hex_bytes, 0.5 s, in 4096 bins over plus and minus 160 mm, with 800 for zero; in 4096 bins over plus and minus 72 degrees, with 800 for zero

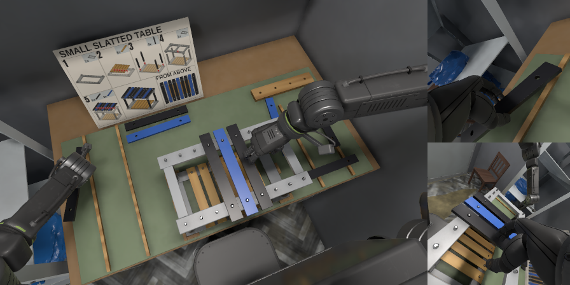R 136 583 209, 9 100 2, -95 10 -29, 46, tips 12 13 105, 20 72 106, 5 71 106, -8 34 55, -18 32 50. L -428 769 180, -1 100 1, 100 1 4, 25, tips 13 -18 104, 20 -55 105, 5 -55 105, -9 -35 47, -18 -35 43. Base. Camera 847, 2 92 38, 100 -2 0

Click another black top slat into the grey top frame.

79A3A18587E3832A168028008008007FB7CA8018007DC7F780080080080080080080DBB73D7810806BDEE0C800800800800800800800800800800800800800800800800800800
